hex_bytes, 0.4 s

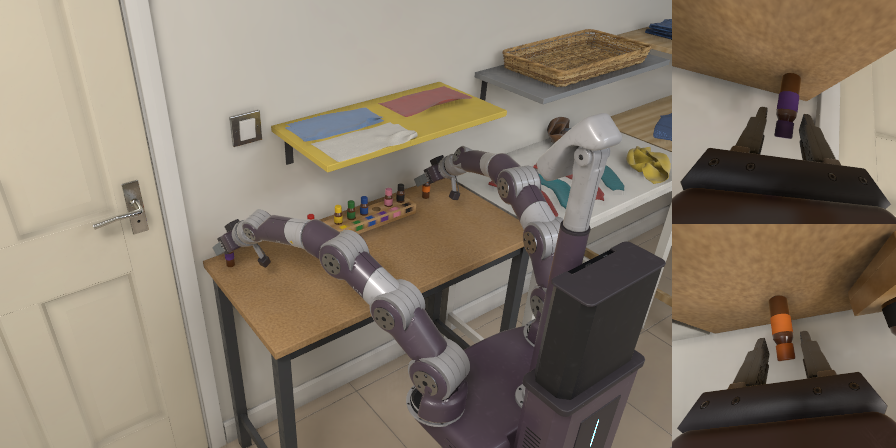R 274 965 1755, -42 64 64, -84 0 -55, 45. L -320 966 1393, -52 65 56, -73 1 -69, 46. Base. Camera 1027, -1 54 84, 100 2 0

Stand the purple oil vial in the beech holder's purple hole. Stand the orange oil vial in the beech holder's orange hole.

7FB80180C80080080084C8007F980B80080080081B800800800
